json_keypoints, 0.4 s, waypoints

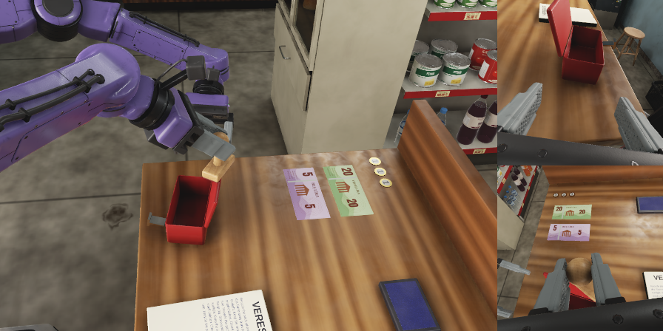R 634 -19 221, 71 16 -68, 22 -98 0, 30. L 609 168 53, -18 -89 -43, -98 20 0, 94. Camera 583 -582 689, 13 73 -67, 99 -14 4
{"right": {"points": [547.8, -38.4, 302.6, 628.0, 5.3, 220.9, 639.0, -43.3, 220.9]}, "left": {"points": [631.1, 274.5, 104.4, 553.6, 179.6, 53.2, 665.1, 156.9, 52.9]}}

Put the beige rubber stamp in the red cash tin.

{"right": {"points": [507.4, -14.8, 273.7, 584.4, 31.2, 192.5, 595.2, 3.5, 192.5]}, "left": {"points": [631.2, 274.6, 104.3, 553.8, 179.7, 53.0, 665.3, 157.1, 52.8]}}
